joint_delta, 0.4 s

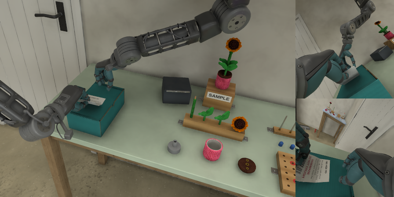R joints 17 23 -89 97 -22 -54 72, 261 57 895, 4 5 -100, 86 51 6, 30, tips 15 24 124, 21 69 125, 4 69 125, -13 70 122. L joints 5 46 -104 83 -113 -73 143, 161 138 906, 59 -45 -67, -52 42 -74, 0, tips 15 -39 123, 20 -50 125, 4 -49 125, -12 -48 121. Torso joints 629. Base. Camera -549 151 1452, 75 -26 -61, -29 -96 5

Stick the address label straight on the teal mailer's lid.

R500500500499500500500501t500500500i500500500m500501501r500500500 L499497500496500499501500t501488495i500510496m500503498r499501499 B500500500
